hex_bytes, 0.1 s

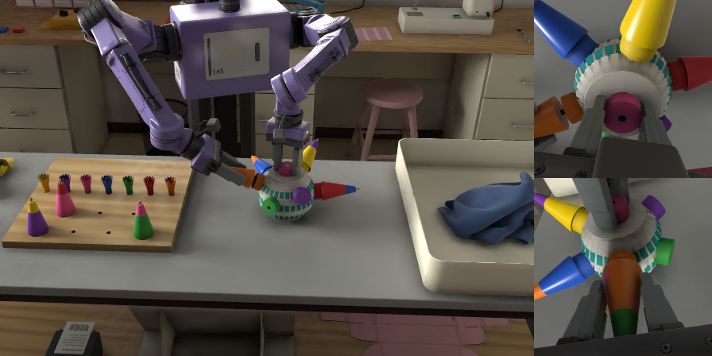R -65 829 1336, 81 58 2, 1 1 -100, 40. L 52 808 1336, 0 100 -1, 90 0 -44, 40. Base. Camera 940, 0 53 85, 100 0 0

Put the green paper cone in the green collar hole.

80880281F8008008009C5800800800800800800A81800800800
